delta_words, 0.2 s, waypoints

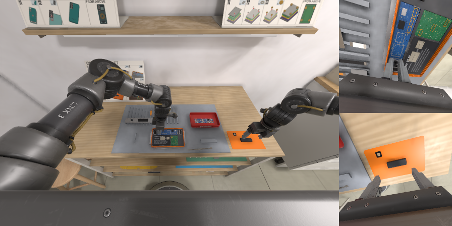R 471 589 289, 0 100 0, 100 0 1, 86. L -66 643 355, -13 99 -12, 2 -12 -99, 13. Base. Head 0 52. Camera 669, 0 79 61, 100 0 0

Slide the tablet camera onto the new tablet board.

R right 0 tipaway 0 L right 1 away 1 tipaway 0 close 3 B500500500
